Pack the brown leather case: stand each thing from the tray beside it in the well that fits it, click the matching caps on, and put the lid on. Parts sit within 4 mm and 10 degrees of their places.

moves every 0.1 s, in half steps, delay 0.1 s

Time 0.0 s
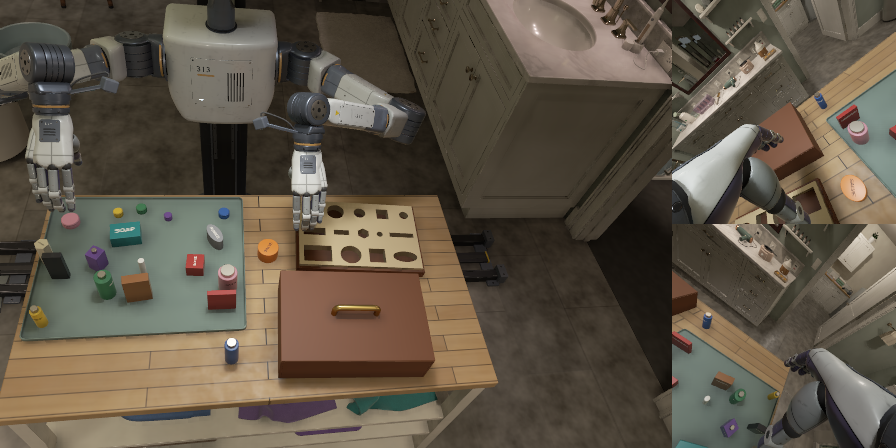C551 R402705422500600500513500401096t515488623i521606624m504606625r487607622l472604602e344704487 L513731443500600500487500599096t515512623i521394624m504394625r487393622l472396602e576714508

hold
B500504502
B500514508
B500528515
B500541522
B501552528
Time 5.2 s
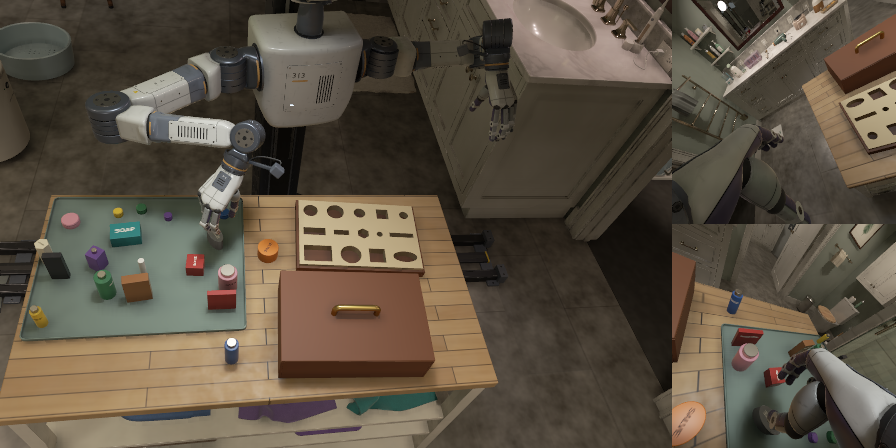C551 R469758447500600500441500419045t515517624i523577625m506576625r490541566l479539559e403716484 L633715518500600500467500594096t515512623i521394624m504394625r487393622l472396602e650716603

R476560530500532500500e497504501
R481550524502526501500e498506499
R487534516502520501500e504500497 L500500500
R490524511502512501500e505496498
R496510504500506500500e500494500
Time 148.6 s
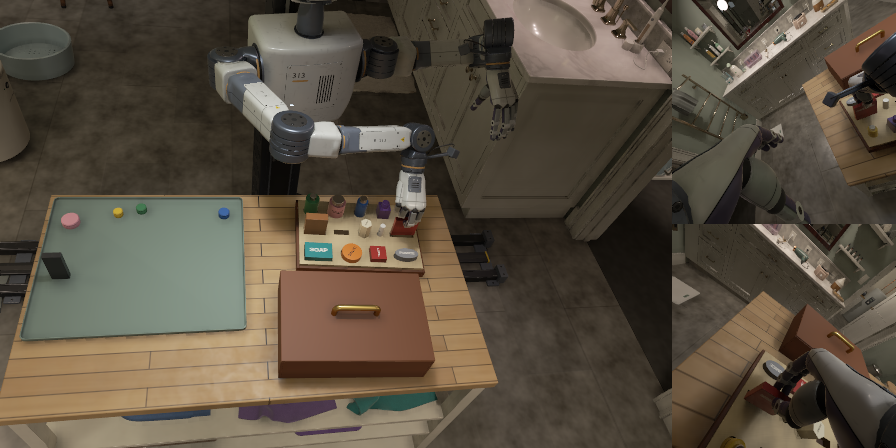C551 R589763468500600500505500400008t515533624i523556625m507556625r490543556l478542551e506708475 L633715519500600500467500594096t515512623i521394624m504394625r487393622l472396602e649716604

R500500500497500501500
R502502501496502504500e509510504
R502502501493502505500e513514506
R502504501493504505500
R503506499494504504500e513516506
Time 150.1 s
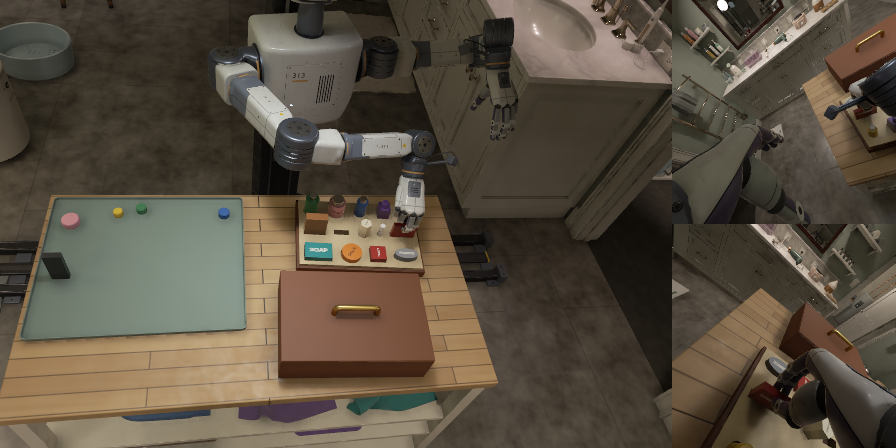C551 R589769468497600495503495400008t515533624i523556625m507556625r490543556l478542551e509714476 L633715519500600500467500594096t515512623i521394624m504394625r487393622l472396602e649716604

hold
R500498500t500507498i500497499m499496498
R500496500t501500500i500501500m501500500
Rt500498500i500502500m500502500
R500496500t500496500i500504500m501504500
R498484499t500495500i500508500m500509500r500499502l500499501
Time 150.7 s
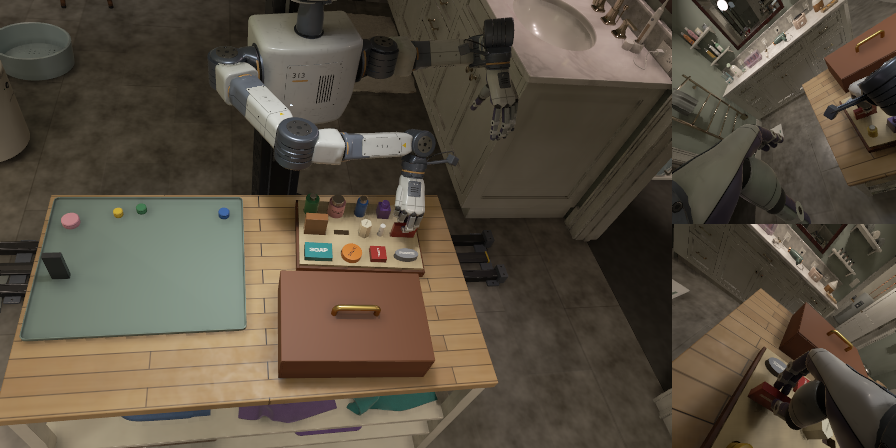C551 R589768468497600495503495400011t516531624i524557625m507558625r490543556l478542551e509714476 L633715519500600500467500594096t515512623i521394624m504394625r487393622l472396602e649716604

R494468499t500498500i500504500m500504500
R478456495t500496500i500508500m499508500r500498506l501498505
R458450490500498500500t500498500m499504500r500499504l501499504e462468478
R428460482r500499507l501499506e433472464
R400472477e406478455
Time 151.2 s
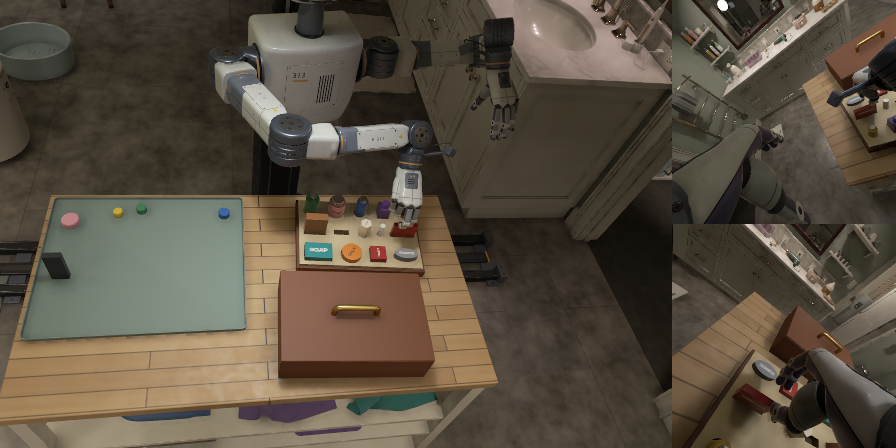C551 R583759466497600495504495400026t515526624i524567625m506567625r490541561l479540555e505710474 L634715519500600500467500594096t515512623i521394624m504394625r487393622l472396602e649716604

R386484474r500500504l500499504e391488454
R385484471502498501500r500500502l500500502e387490461
R386484472e386490469
R386486474502498501500e377492477
R386488474e377494486
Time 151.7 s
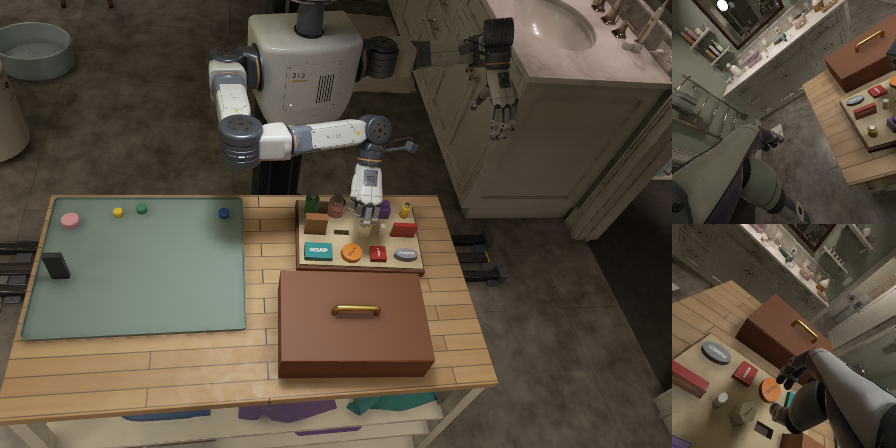C551 R555755460497600495505495400027t515526624i524568625m506567625r490540566l478539559e478706464 L633715519500600500467500594096t515512623i521394624m504394625r487393622l472396602e649716605

R384490473502498501500e371496494
R384492473
R384496473503498499500
R384500473
R385502471
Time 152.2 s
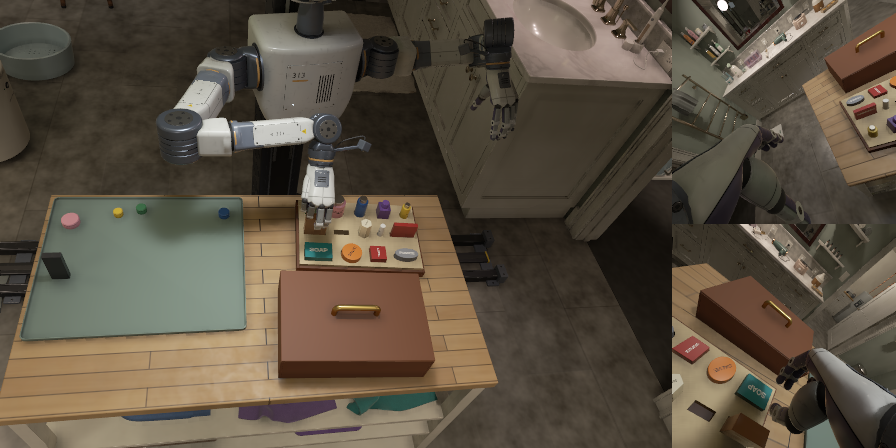C551 R526753453498600496506496400027t515526624i524568625m506567625r490540566l479539559e446706463 L633715519500600500467500594096t515512623i521394624m504394625r487393622l472396602e649716605

R385502471e377510544
R384502473502498501500e376510556
R384502473e380514565
R384504473e387518573
R386502474500498500500
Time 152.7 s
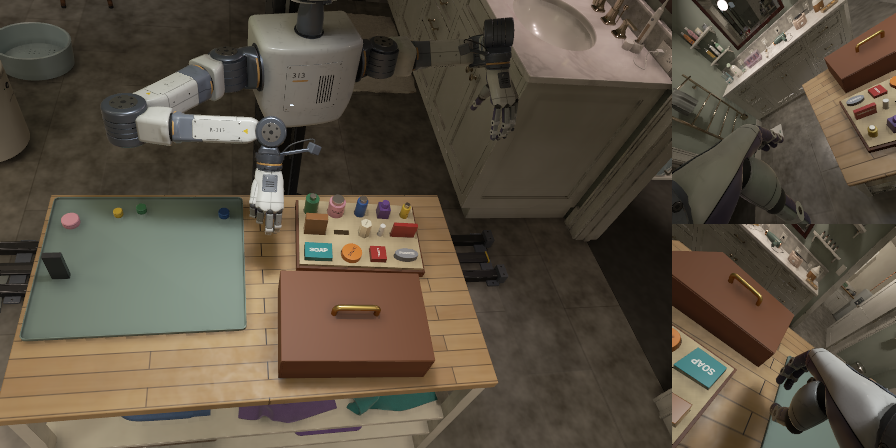C551 R496753446498600497507497400027t515526624i524568625m506567625r490540566l479539559e414710475 L633715519500600500467500594096t515512623i521394624m504394625r487393622l472396602e649716604

R384502473
R386502474501498498500
R382502472
R384502473
R382502472502498501500
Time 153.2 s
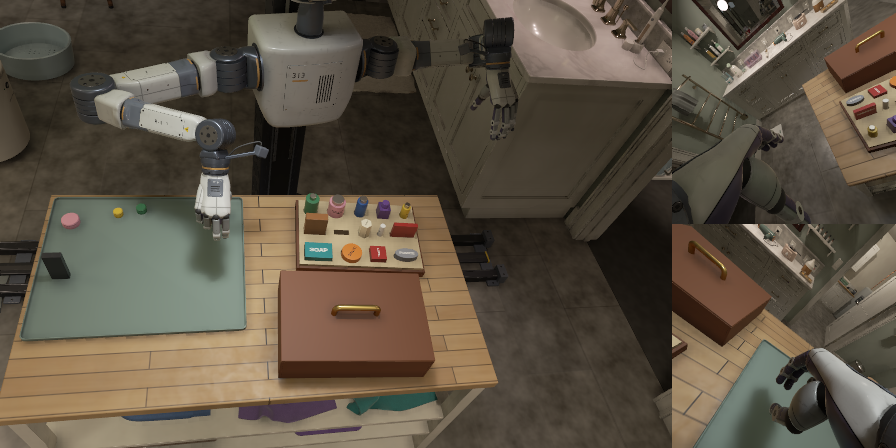C551 R467754440499600498509498400027t515526624i524568625m506567625r490540566l479539559e391716498 L633715519500600500467500594096t515512623i521394624m504394625r487393622l472396602e649716604

R384502473
R384502473
R386502472
R385502471500498500500
R384502473
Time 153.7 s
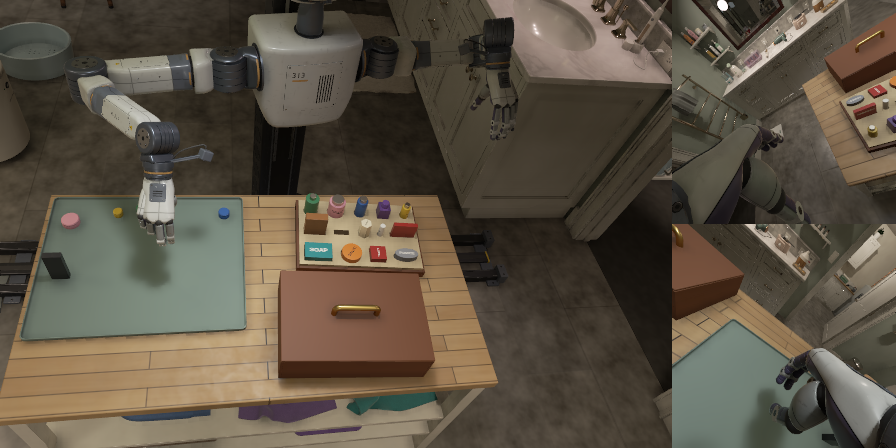C551 R437754433499600499510499401027t515526624i524568625m506567625r490540566l479539559e381719518 L633715519500600500467500594096t515512623i521394624m504394625r487393622l472396602e649716604

R384502473501498498500e489512539
R384502473e492514530 Le500500500
R384502473
R384502473500498500500
R386506474
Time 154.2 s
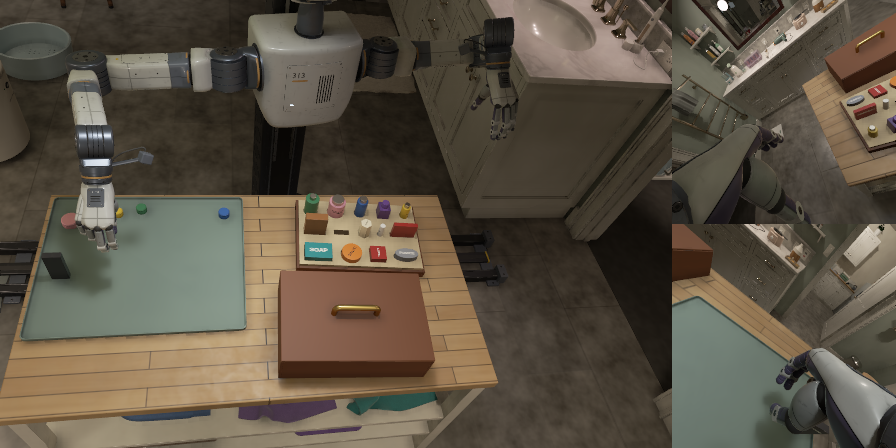C551 R408755426500600500512500401027t515526624i524568625m506567625r490540566l479539559e378722527 L633715519500600500467500594096t515512623i521394624m504394625r487393622l472396602e649716604

R390510474
R398516476
R414520479500498500500
R434520485
R456514489
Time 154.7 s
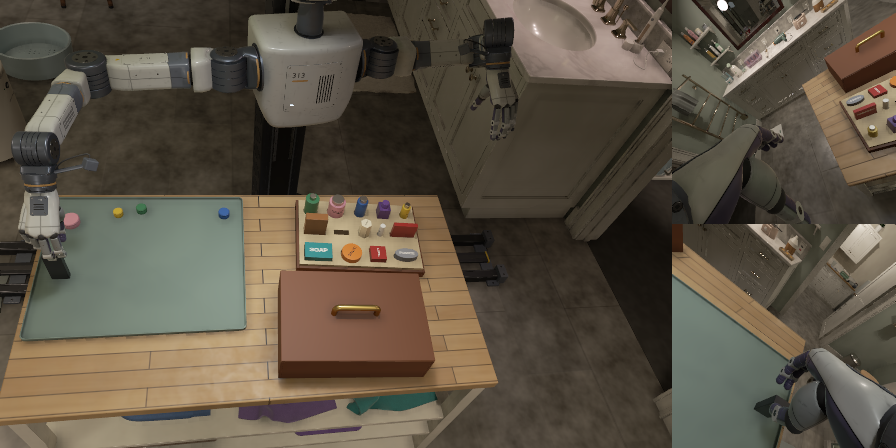C551 R383758420501600500513500401027t515526624i524568625m506567625r490540566l479539559e378721526 L633715519500600500467500594096t515512623i521394624m504394625r487393622l472396602e649716604

R472510493
R488504496
hold
hold
R502508501501502503500
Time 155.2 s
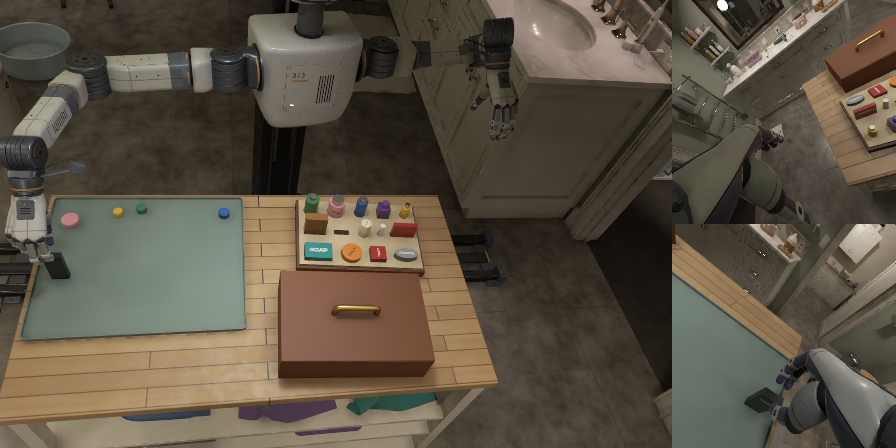C551 R378760419501600500513500401027t515526624i524568625m506567625r490540566l479539559e379721524 L633715519500600500467500594096t515512623i521394624m504394625r487393622l472396602e649716604

R503520504501504503500
R501530503
R500532500t500504500i500495500m500495500
R500526500
R500520500t500504500i500495500m500495500
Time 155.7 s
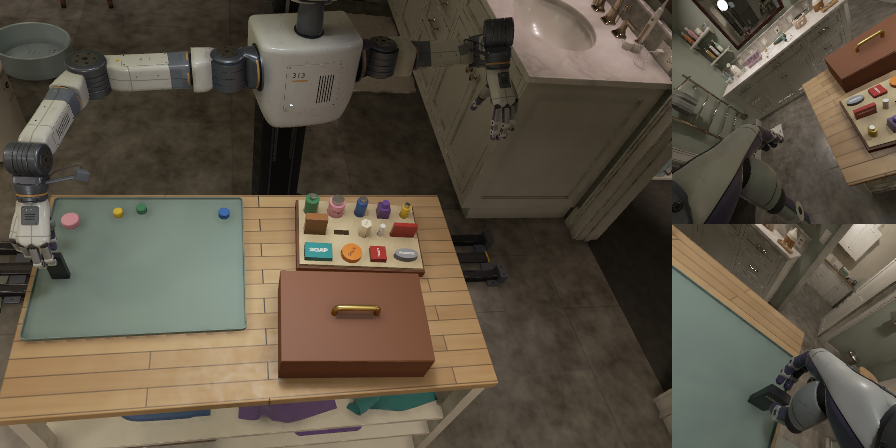C551 R378766419499600500512500401023t515527624i524566625m506565626r490540566l479539559e378721525 L633715519500600500467500594096t515512623i521394624m504394625r487393622l472396602e649716604

Rt500504500i500495500m500494500
Ri500495500m500495500
Rt499503500i500495500m500494500
Rt499504500i500495500m500494500
Rt500499500i500494500m500500499
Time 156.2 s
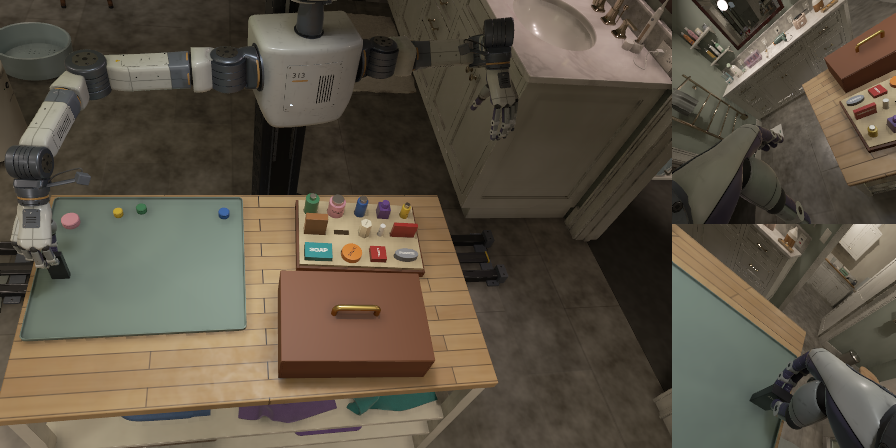C551 R378767420499600500512500401012t515531624i524558626m506558626r490540566l479539559e378721525 L633715519500600500467500594096t515512623i521394624m504394625r487393622l472396602e649716604

R500498500t500502500i500499500m500498499
R500486500t501509497i499497498m500496497r500500499l500500499
R500470500t501516495i499496497m500493497r500500497l501500497
R506444501t502518494i498493497m499492496
R515426505t501516495r500500497
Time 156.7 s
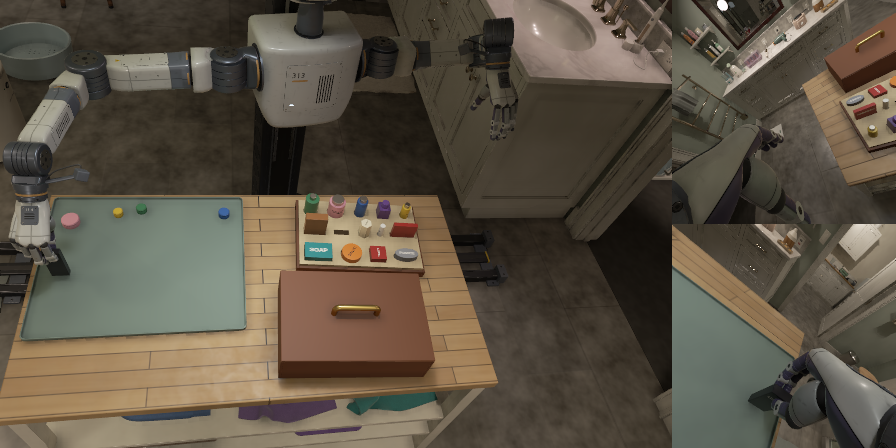C551 R378764420499600500512501401010t515533624i524557625m507557625r490540564l479539558e378721525 L633715519500600500467500594096t515512623i521394624m504394625r487393622l472396602e649716604

R541430512r500500497l501500498e501504503
R567448518i499492497l501500498e500506509
R590466525500502500500r500500497l500500498e498506513
R603472527r500500497l500500498e500504509
R610478531
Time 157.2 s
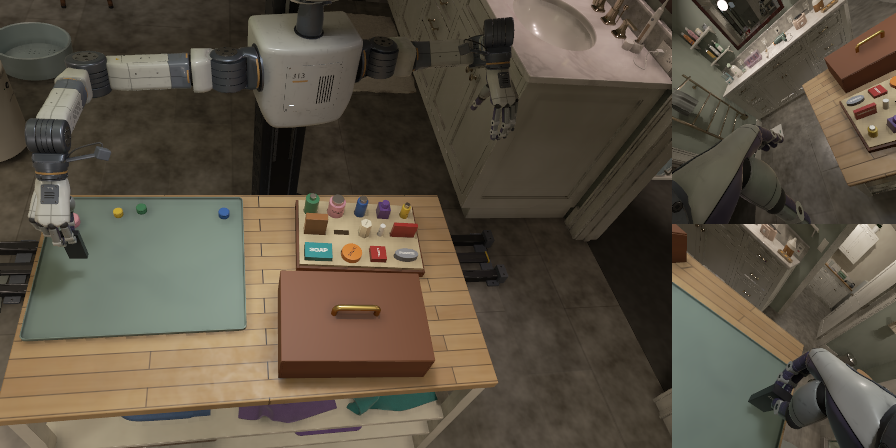C551 R393750424499600500511500401009t515533624i524557625m505557625r490540560l479539554e378721526 L633715519500600500467500594096t515512623i521394624m504394625r487393622l472396602e649716604

R612480531r500501497l500501498
R612482531
R613480530501502498500
R613480530r500501499l500501499
R612480531
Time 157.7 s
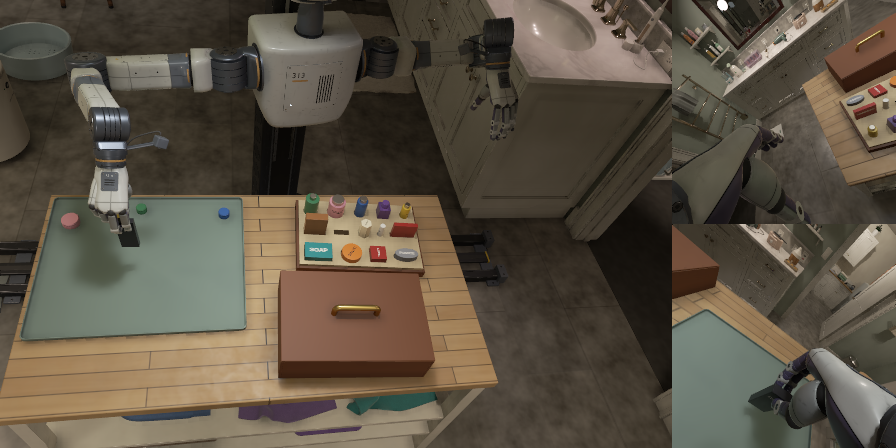C551 R421744431500600500510500400009t515533624i524557625m505557625r490541557l479540552e378721525 L633715519500600500467500594096t515512623i521394624m504394625r487393622l472396602e649716604

R612480531
R612480531r499501499l500501499
R610482531
R612480531503502499500
R610480531e543472423
